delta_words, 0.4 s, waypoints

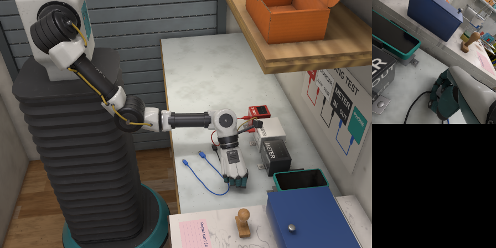R 146 908 790, 12 99 2, 11 1 -99, 0, tips 17 36 107, 19 49 108, 7 45 63, -10 43 56, -22 42 51. Base. Camera 907, -2 63 77, 100 4 0

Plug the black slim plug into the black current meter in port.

R down 2 open 14t500490500i498520500m499498511r500497509l501497508 B500500500
